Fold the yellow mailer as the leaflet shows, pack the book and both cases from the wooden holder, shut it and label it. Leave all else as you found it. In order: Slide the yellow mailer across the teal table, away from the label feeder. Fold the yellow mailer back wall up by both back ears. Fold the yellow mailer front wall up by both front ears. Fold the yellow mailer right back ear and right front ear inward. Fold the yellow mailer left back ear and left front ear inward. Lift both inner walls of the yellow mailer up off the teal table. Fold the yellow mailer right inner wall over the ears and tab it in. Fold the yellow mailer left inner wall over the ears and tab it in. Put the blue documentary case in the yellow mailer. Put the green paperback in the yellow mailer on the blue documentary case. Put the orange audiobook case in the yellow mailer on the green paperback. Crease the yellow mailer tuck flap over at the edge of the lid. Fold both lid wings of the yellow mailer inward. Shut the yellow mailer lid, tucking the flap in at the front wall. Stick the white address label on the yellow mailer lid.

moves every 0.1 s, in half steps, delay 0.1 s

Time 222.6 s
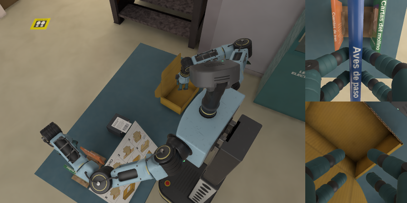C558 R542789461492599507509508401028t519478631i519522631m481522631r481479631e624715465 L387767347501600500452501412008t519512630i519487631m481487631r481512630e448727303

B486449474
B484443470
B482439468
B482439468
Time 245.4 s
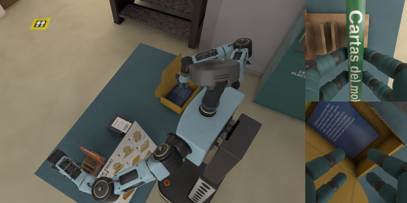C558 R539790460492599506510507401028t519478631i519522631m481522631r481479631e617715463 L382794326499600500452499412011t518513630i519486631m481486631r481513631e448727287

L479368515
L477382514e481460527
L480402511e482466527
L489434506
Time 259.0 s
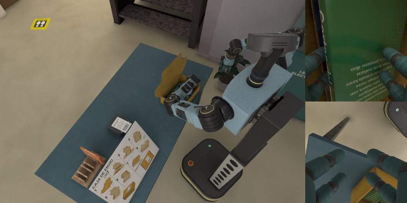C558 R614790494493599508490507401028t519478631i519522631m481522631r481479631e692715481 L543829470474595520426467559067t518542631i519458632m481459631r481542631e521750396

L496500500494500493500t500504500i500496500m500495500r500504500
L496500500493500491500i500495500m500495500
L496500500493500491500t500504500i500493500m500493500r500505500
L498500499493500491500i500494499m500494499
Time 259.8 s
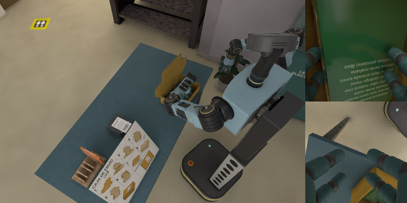C558 R614790494493599508490507401028t519478631i519522631m481522631r481479631e692715481 L543829470483598513423479560086t518549631i519448631m481448631r481549631e522750397

L500500496
L499500497498500495500
hold
hold
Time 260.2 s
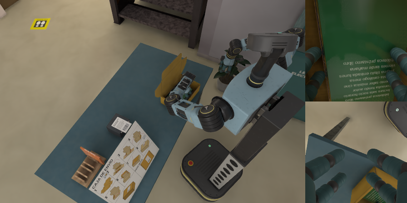C558 R614790494493599508490507401028t519478631i519522631m481522631r481479631e692715481 L543830470486599510423483561088t518552631i519448631m481448631r481552632e522750398

hold
L501486496
L502470494t500495500i500506500m500507500r500495500
L505448493t500489500i500512500m500513500r500489500
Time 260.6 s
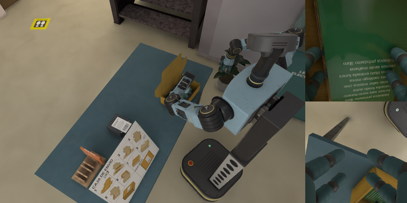C558 R614790494493599508490507401028t519478631i519522631m481522631r481479631e692715481 L543829470487599510423483561088t518552631i519448631m481448631r481552632e521749397

L503432493t500489500i500512500m500513500
L500410489500498500500t500489500i500512500m500512500r500489500
L492392484500496500500t500489500i500512500m500512500r500489500
L472392463498488499500t500489500i500512500m500512500r500489500
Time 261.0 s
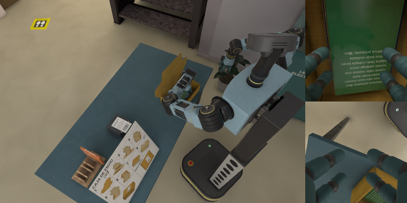C558 R614790494493599508490507401028t519478631i519522631m481522631r481479631e692715481 L543817469487599511422483561061t518538631i519461631m481462631r481540632e516746396

L453402440499480497500t500488500i500512500m500512500r500489500
L434418417499474497500t500495500i500510500m500505500r500488500e424470431
L424426405500470496500t500494500i500505500m500505500r500494500e424470415
L418430398500468496500t500498500i500501500m500501500
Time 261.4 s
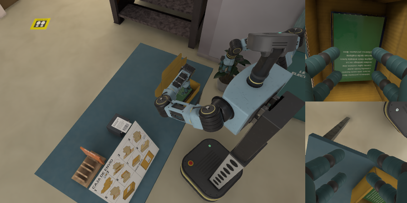C558 R614790494493599508490507401028t519478631i519522631m481522631r481479631e692715481 L536802460487599510416484552037t518527632i519474631m481473631r481527632e504741386

L418432398498466495500t500494498i500506498m500508498r500494498
L417436402497464497500t500498500i500502500m500503500r500497500
L416442408497464497500t500494498i500508498m500507498r500491497
L415452416500462496500t500501501i500500501m500499501r500500501
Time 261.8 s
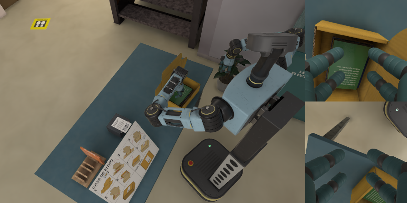C558 R614790494493599508490507401028t519478631i519522631m481522631r481479631e692715481 L523791444488599507408486536029t518522631i519477631m481478630r481522631e495736370

L413460426500460496500r500502501
L413470437500458496500i500497501r500503501
L412476445498456495500t500501500
L413484454498454495500
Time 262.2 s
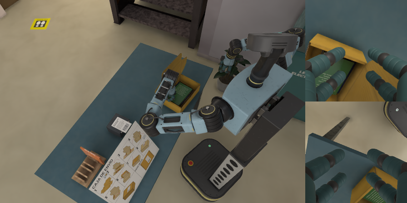C558 R614790494493599508490507401028t519478631i519522631m481522631r481479631e692715481 L509785433489599505402489514029t518523631i519478631m481477631r481522631e491731356

L412488460500454496500
L412494467500452496500
L411498470500452496500
L411502475500452494500
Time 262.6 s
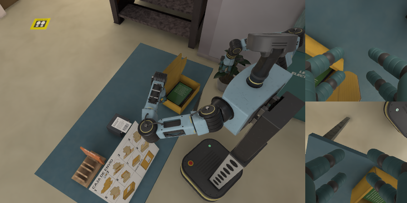C558 R614790494493599508490507401028t519478631i519522631m481522631r481479631e692715481 L497783427491600503401491492030t518523631i519477631m481477631r481523631e490729350

L412504477502450494500
L411506479502450494500
L411506479501450496500
L411506479500450496500
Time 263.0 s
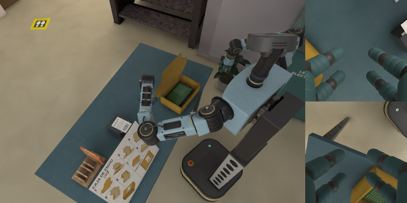C558 R614790494493599508490507401028t519478631i519522631m481522631r481479631e692715481 L480784423495600501408496462030t518523631i519477631m481477631r481523631e490728346

L411506479500450496500
L413506480500450496500
L415506481501452496500e497494514
L423506482501458496500
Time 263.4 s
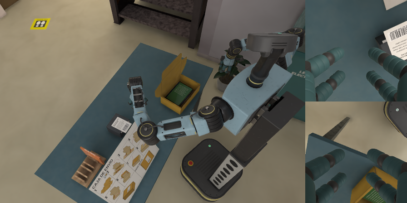C558 R614790494493599508490507401028t519478631i519522631m481522631r481479631e692715481 L466785420498600500422498438030t518523631i519477631m481477631r481523631e490728348

L437504485501464498500
L460502488
L481500494500488500500
hold
